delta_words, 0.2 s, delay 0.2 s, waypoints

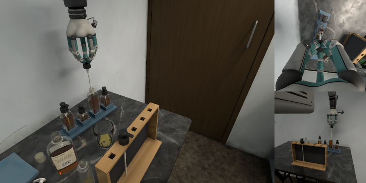R -209 214 601, 0 100 0, 29 0 -96, 16, tips 0 -15 146, 14 -5 146, 9 13 146, -10 14 146, -16 -4 146. Base. Camera 518, 0 53 85, 100 0 0

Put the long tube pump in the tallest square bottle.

R right 1 down 50 near 1 tipaway 0 close 15t500515491i483506488m488483488r513484487l519504489 B500500500
